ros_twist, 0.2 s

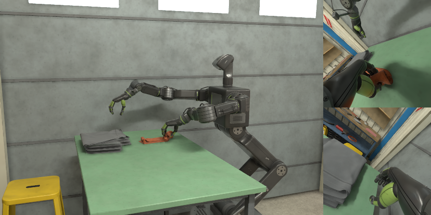R 727 -188 978, 17 2 -98, 98 3 17, 40, tips 15 19 125, 21 74 126, 4 74 125, -13 75 122, -28 76 109. L 420 -6 848, 27 -15 -95, -82 48 -31, 14, tips 15 -37 122, 21 -65 125, 4 -67 124, -12 -65 122, -27 -66 109. Base. Camera 903 1822 1329, -23 -96 -16, -97 23 0

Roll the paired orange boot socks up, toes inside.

right_twist: {linear: {x: 0.000, y: 0.000, z: 0.000}, angular: {x: 0.00, y: 0.00, z: 0.00}}
right_gripper: {position: 0.040}
right_thumb: {thumb_x: 0.000, thumb_y: 0.000, thumb_z: 0.000}
right_index: {index_x: 0.000, index_y: 0.000, index_z: 0.000}
right_middle: {middle_x: 0.000, middle_y: 0.000, middle_z: 0.000}
right_ring: {ring_x: 0.000, ring_y: 0.000, ring_z: 0.000}
right_little: {little_x: 0.000, little_y: 0.000, little_z: 0.000}
left_twist: {linear: {x: 0.000, y: 0.000, z: 0.000}, angular: {x: 0.00, y: 0.00, z: 0.00}}
left_gripper: {position: 0.017}
left_thumb: {thumb_x: 0.000, thumb_y: 0.014, thumb_z: 0.007}
left_index: {index_x: 0.000, index_y: -0.005, index_z: 0.004}
left_middle: {middle_x: 0.000, middle_y: 0.000, middle_z: 0.000}
left_ring: {ring_x: 0.000, ring_y: 0.000, ring_z: 0.000}
left_little: {little_x: 0.000, little_y: 0.000, little_z: 0.000}
cmd_vel: {linear: {x: 0.000, y: 0.000}, angular: {z: 0.00}}
